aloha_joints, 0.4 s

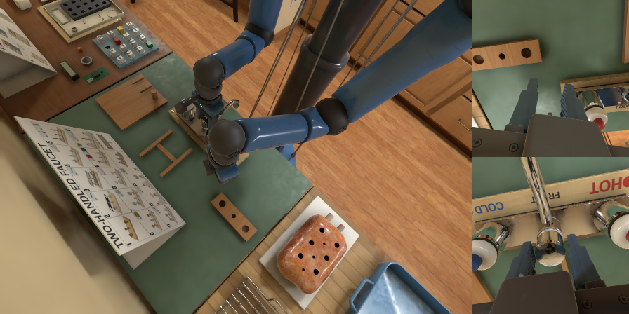R joints 0 -14 126 0 -112 -165, 335 -215 993, 0 0 -100, 26 97 0, 44. L joints -35 26 85 0 -111 1, 489 -72 1037, 0 0 -100, -55 -83 0, 32. Torso joints 830. Base. Camera 715 16 1702, -41 -10 -91, -51 85 13
[-0.612, 0.445, 1.487, 0.001, -1.931, 0.024, 0.34, -0.003, -0.249, 2.198, -0.002, -1.954, -2.880, 0.47, 0.830, 0.000, 0.000, 0.000]

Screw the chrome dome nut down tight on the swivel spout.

[-0.611, 0.445, 1.488, 0.001, -1.931, 0.024, 0.34, 0.002, -0.252, 2.200, 0.005, -1.947, -2.922, 0.24, 0.830, 0.000, 0.000, 0.000]
